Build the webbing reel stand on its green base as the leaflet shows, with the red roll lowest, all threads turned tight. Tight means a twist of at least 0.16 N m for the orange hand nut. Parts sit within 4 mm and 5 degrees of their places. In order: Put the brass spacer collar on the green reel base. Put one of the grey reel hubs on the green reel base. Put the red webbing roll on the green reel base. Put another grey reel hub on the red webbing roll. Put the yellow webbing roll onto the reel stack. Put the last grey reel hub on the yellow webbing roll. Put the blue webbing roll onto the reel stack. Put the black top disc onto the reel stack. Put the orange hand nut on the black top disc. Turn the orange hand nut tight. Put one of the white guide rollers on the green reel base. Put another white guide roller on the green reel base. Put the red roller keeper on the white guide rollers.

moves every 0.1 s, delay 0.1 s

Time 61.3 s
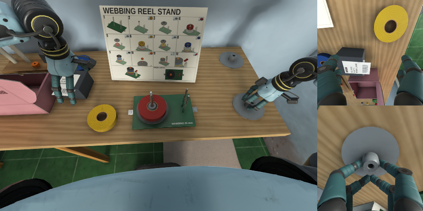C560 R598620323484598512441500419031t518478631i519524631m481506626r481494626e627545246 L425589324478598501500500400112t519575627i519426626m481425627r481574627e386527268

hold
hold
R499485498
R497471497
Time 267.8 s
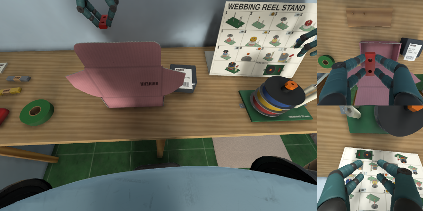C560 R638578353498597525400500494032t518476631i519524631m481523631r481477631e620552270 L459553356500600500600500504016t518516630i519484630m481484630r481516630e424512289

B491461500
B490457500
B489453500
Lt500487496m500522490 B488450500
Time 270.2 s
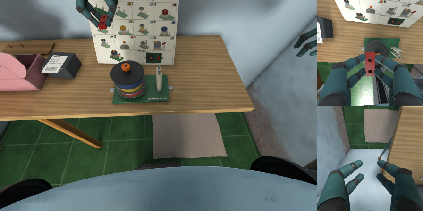C560 R638578353498597525400500494032t518476631i519524631m481523631r481477631e618552270 L459552356500600500600500504016t518516630i519484630m481484630r481516630e421512289

B488451500
B489454500
B490458500
B491462500
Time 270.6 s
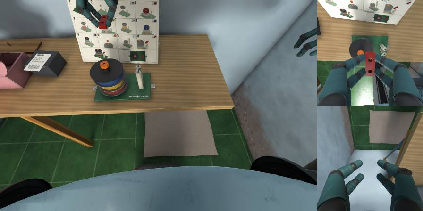C560 R638578353498597525400500494032t518476631i519524631m481523631r481477631e618552270 L459553356500600500600500504016t518516630i519484630m481484630r481516630e422512289

B491465500
B492469500
B494474500
B495479500
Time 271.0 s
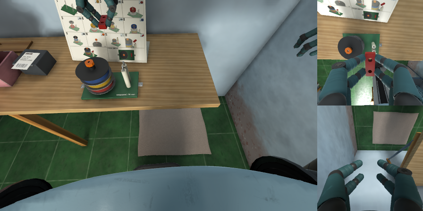C560 R638578354498597525400500494032t518476631i519524631m481523631r481477631e619552270 L458553356500600500600500504016t518516630i519484630m481484630r481516630e423512289

B496483500
B497487500
B498492500
B499496500
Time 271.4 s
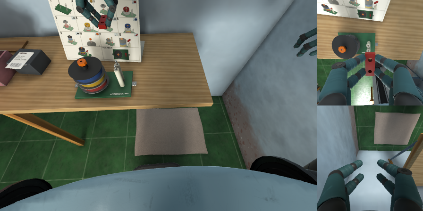C560 R638578354498597525400500494032t518476631i519524631m481523631r481477631e620552270 L458553356500600500600500504016t518516630i519484630m481484630r481516630e424512289

hold
R498498499
hold
hold
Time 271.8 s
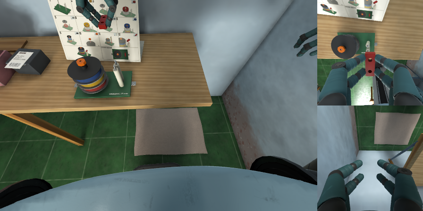C560 R638578353498597525400500494032t518476631i519524631m481523631r481477631e621552270 L459553356500600500600500504016t518516630i519484630m481484630r481516630e425512288

hold
L498513497
L496527497
L494545496
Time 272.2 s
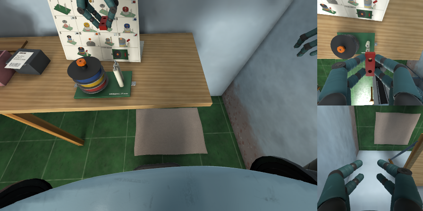C560 R638578354498597525400500494032t518476631i519524631m481523631r481477631e621552270 L459555356500600500600500504016t518516630i519484630m481484630r481516630e424512289

L493555495
L493562494
L493563494
L494557495e489517505
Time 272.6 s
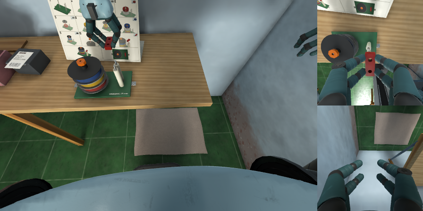C560 R638578354498597525400500494032t518476631i519524631m481523631r481477631e621552270 L457573355499600500600501504016t518516630i519484630m481484630r481516630e418517289

L495546496
L497529497500500500500
hold
hold
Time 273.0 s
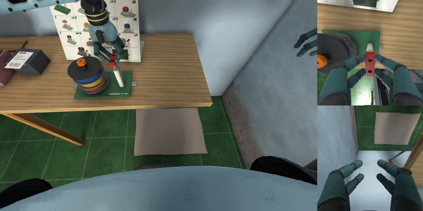C560 R638578353498597525400500494032t518476631i519524631m481523631r481477631e621552270 L456587354499600499600501504016t518516630i519484630m481484630r481516630e414522290

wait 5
L498499499
hold
hold
hold
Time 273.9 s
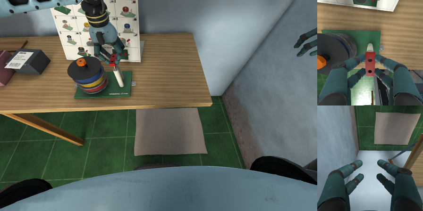C560 R638578354498597525400500494032t518476631i519524631m481523631r481477631e621552270 L455588354499600499600501504016t518516630i519484630m481484630r481516630e414522290

hold
L499501498
L499503498500501499500
L499505499
L499506499
L499507499
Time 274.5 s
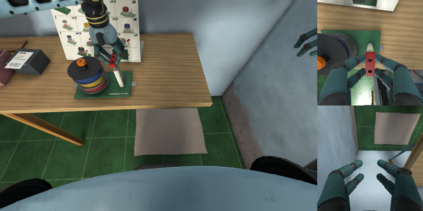C560 R638578354498597525400500494032t518476631i519524631m481523631r481477631e621552270 L455588354500600499600500503016t518516630i519484630m481484630r481516630e414523290

L499507498
L499507498
L499506499
L499506499
